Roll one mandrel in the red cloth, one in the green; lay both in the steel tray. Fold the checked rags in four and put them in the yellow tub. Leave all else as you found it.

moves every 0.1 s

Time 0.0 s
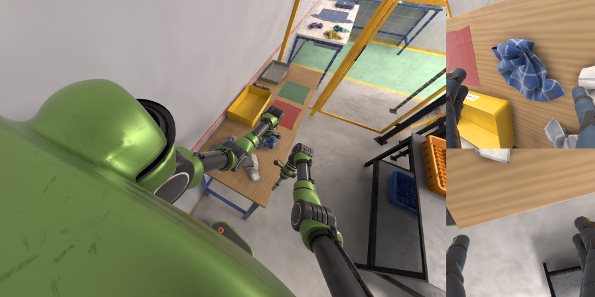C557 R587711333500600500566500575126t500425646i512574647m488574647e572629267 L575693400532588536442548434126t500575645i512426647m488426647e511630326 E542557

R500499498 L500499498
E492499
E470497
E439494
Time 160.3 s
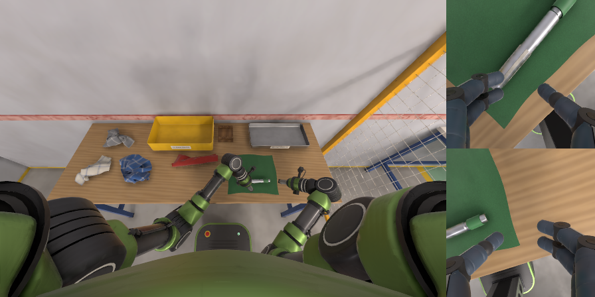C558 R588694316503595532597505475041t500470646i512529647m488528647e544653233 L532702320517598514564500423042t500530645i512471647m488471647e458653259 E500558

R490510495498501500500 L489500494496480502500
R490511496497500500500 L489501494496479502500
R490510497495500500500 L489501494496479502500
R490510499494499500500 L489502494496479502500
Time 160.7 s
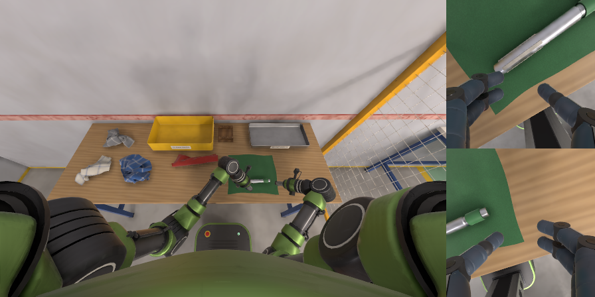C558 R585698315504596528597504474041t500470646i512529647m488528647e543652230 L528703318511599512581498441042t500530645i512471647m488471647e454654255 E500558

R491510499493499500500 L489503495496479502500
R491510499493499500500 L489503495496480502500
R490510498492499501500 L489504495496480502500
R490510498492499501500 L490504495496479502500
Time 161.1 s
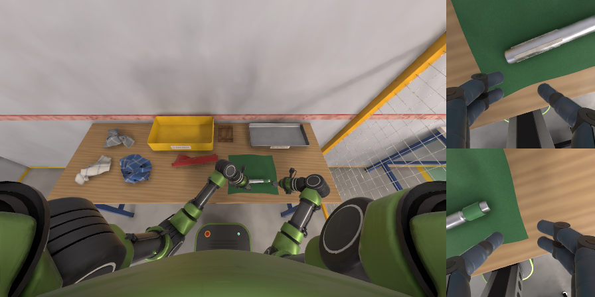C558 R582702315503598519597502475041t500470646i512529647m488528647e545653231 L524704317506599509593498463042t500530645i512471647m488471647e451655251 E500558

R490510499492499501500 L490505495496479502500
R490509499492499500500 L491506495496479502500
R489509499492499500500 L491506495497480502500
R489509499493499500500 L491507495496480502500
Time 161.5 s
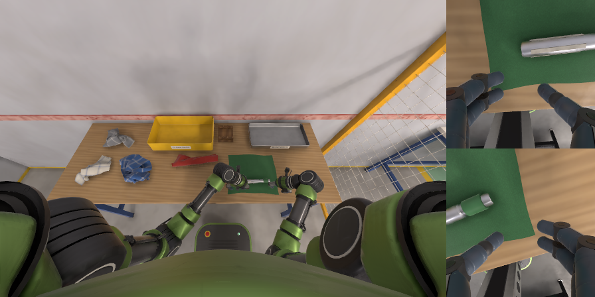C558 R578706314502600509597500476041t500470646i512529647m488528647e548653232 L521706315502600505599499487042t500530645i512471647m488471647e449655248 E500558

R489509499493499500500 L491507496496480502500
R490509499493499500500 L492507497497481502500
R491507500494499500500 L493507497498484501500
R493506500495499501500 L495506497498488501500
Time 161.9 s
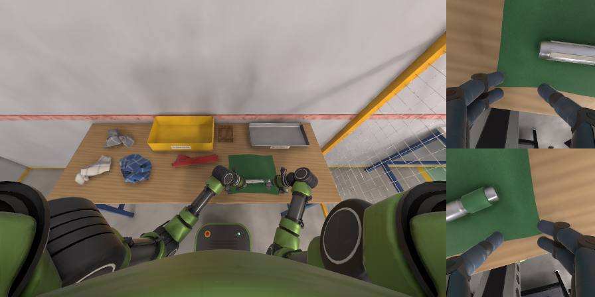C558 R575709314502600501597498478041t500470646i512529647m488528647e550654233 L519709314499600501600501509042t500530645i512471647m488471647e447655246 E500558

L496504498498492501500
R498502499
L499500499500498500500
hold
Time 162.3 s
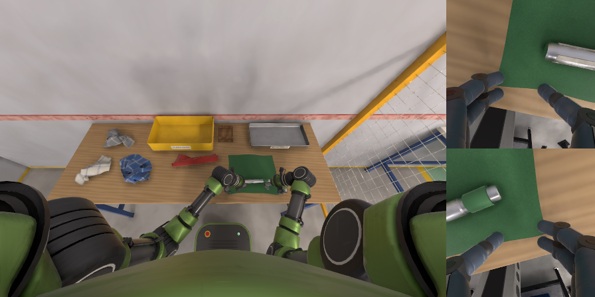C558 R575710314502600500598498478041t500470646i512529647m488528647e551654234 L518710314498600500599502515042t500530645i512471647m488471647e446655245 E500558

hold
hold
R499501499 L500501499
R499503499 L501504500
R498506500 L501507500
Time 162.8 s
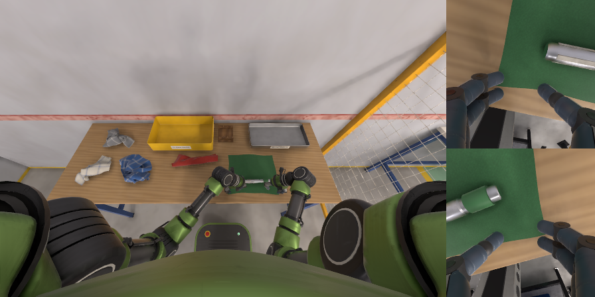C558 R574710315502600500598498478041t500470646i512529647m488528647e551654234 L518710314499600500599501515042t500530645i512471647m488471647e446655245 E500558

R498508500 L502509500
R498510500 L502510500
R498510500 L502510500
R499509500 L502508500
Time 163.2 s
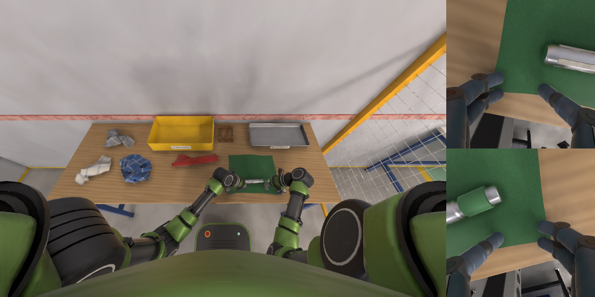C558 R574714315502600500598498478041t500470646i512529647m488528647e551654234 L519714315499600500599501515042t500530645i512471647m488471647e447655246 E500558

R499506500 L501507500
R499504500 L501504499
hold
hold
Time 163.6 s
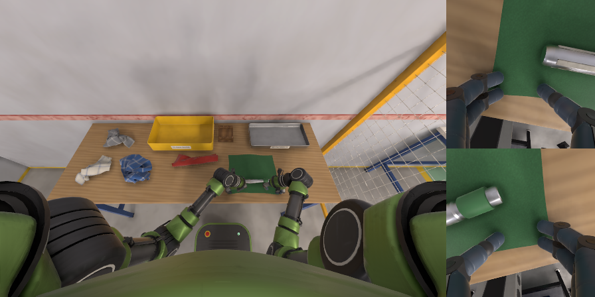C558 R574715316501600500598499478041t500471645i512529647m488529647e552654235 L520715315499600500599501515041t500529645i512471647m488471647e448655247 E500558

Rt500500501
R499503500t500506499i500495499m500495499 L501503500t500494499i500506499m500505499
R498503500t500514496i500488497m500488497 L502503500t500485496i500513497m500513497
R498503500t500523492i500481495m500481495 Lt500475491i500520494m500520494
R498503500t500528488i500479493m500478493 L501502499t500472488i500522493m500522493
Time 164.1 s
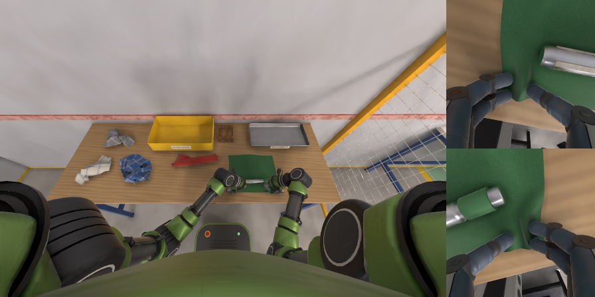C558 R573715315501600500598499478010t500487640i512515643m488515643e551654234 L520715315499600500599501515009t500511640i512485643m488486643e448655247 E500558

Rt500520492i500484495m500484495 L502501499t500482492i500516495m500516495
R497499499t500508499i500492499m500492499 Lt500494500i500508499m500507499
R497499499t500500503i500497501m500498501 L502500499t500501503i500503501m500502501
R497499499t500496504i500500502m500501502 Lt500504504i500500502m500499502
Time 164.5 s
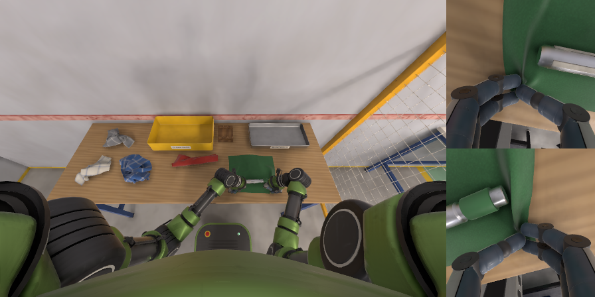C558 R572715316502600500598498478000t500497638i512509643m488508643e551654234 L521716315499600500599501515000t500504638i512492643m488492642e448655247 E500558

R497500500t500490506i500505503m500506503 L502500499t500510506i500495503m500495503
Rt500486506i500509503m500509503 L502500499t500514507i500491504m500491504
R497500500t500490505i500507504m500508504 L502500499t500510505i500492504m500492504
Rt500492503i500506503m500507503 L502501500t500509504i500493503m500493503
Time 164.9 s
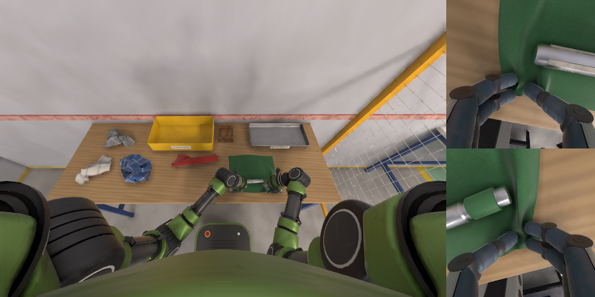C558 R572715316502600500598498478010t500487644i512514646m488514646e552654234 L522715315499600500599501515010t500513644i512487646m488486646e449655248 E500558

R497502499t500497502i500501502m500501502 Lt500505503i500496502m500496502
Rt500504499i500497499m500497499 L501503500t500497499i500503499m500503499
R497504499t500512495i500490496m500490496 L501504499t500490496i500509497m500509497
Rt500521490i500483493m500483493 L502504499t500482491i500516494m500515494
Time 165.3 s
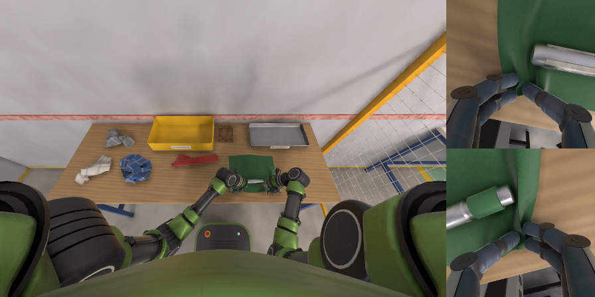C558 R571715316502600500598498478000t500493642i512509644m488509644e552654234 L523715315499600500599501515001t500509642i512491644m488490644e449655248 E500558

R497502500t500521488i500482492m500482492 L502503500t500479488i500518492m500518492
Rt500517490i500485494m500485494 L502501500t500481489i500516493m500516493
R497500500t500517490m500486494 Lm500516493
Rt500518489i500485493m500485493 L501501499i500514493m500516493
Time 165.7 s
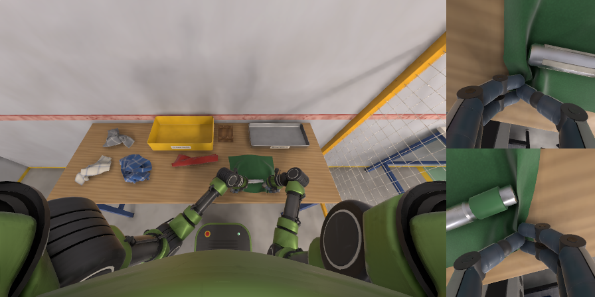C558 R570715316502600500598498478000t500496640i512506643m488505643e552654234 L523715315499600500599501515000t500503640i512496643m488493643e449655249 E500558

R497501500t500519489i500484493 L502501499t500482490m500517492
hold
Li500515493
Ri500484492m500485492 Lt500482489i500515492m500518492
Rt500519488
Li500516492
Lm500518491
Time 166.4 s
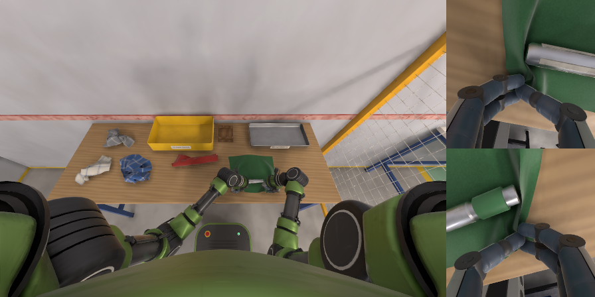C558 R570715316502600500598498478000t500497641i512506643m488505643e552654234 L524715316499600500599501515000t500503640i512496643m488493644e450655249 E500558

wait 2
R500499499 L499500499
R500497499 L498498500
R501495500 L498495500
R502492500 L497492500m500518491
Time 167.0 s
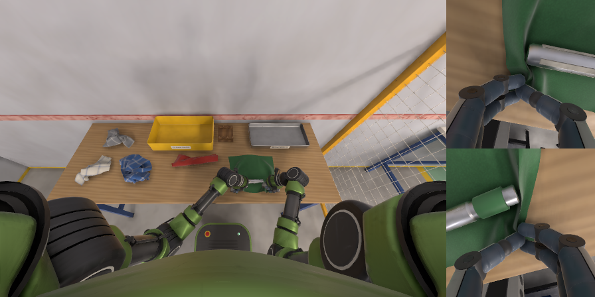C558 R570715316502600500598498478000t500497641i512505643m488505643e552654233 L524714315499600500599501515000t500503640i512497644m488493644e449655249 E500558

R502490501 L497490500
R502489502 L497490501
R502489503i500484492 L497490502t500481489
R503490504 L496491502
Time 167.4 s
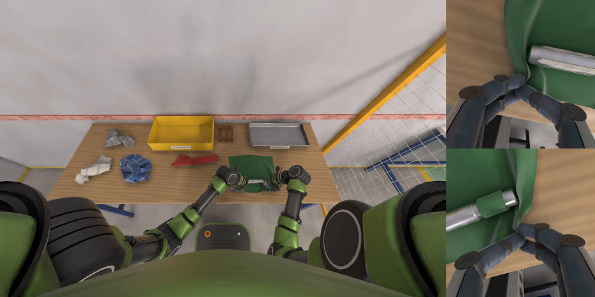C558 R571711317502600500598498478000t500497641i512505643m488505643e552654234 L523711316499600500599501515000t500503640i512497644m488493644e449655249 E500558

R503491505 L496490503
R503491506 L496491504i500516491m500519490
R503491507m500484492 L496491506
R503492508 L496492507t500481488
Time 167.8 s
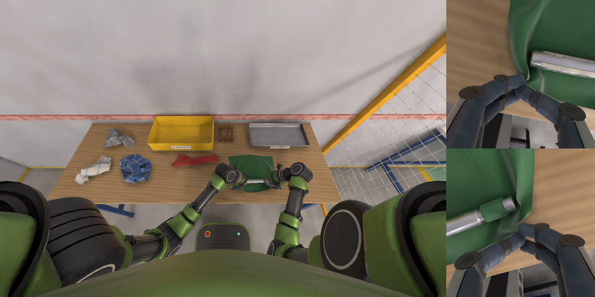C558 R572708320502600500598498478000t500497641i512505643m488505643e553654237 L521708318499600500599501515000t500502641i512496644m488493644e449655249 E500558

R503493509 L496493508
R503494509 L496494509
R503495509 L496495509
R503497509 L496496509
